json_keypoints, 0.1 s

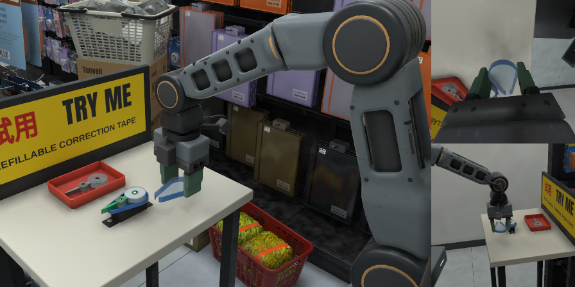R 454 121 58, 1 0 -100, -97 -23 -1, 51. Base. Camera -157 485 497, 73 -52 -45, -57 -82 4
{"arm": {"points": [452.9, 121.3, 177.7, 488.3, 129.3, 58.0, 419.7, 113.2, 57.4]}, "base": [0.0, 0.0, 0.000]}

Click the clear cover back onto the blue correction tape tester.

{"arm": {"points": [454.8, 126.6, 192.6, 484.8, 133.3, 72.8, 426.7, 119.6, 72.4]}, "base": [0.3, 0.0, 0.000]}
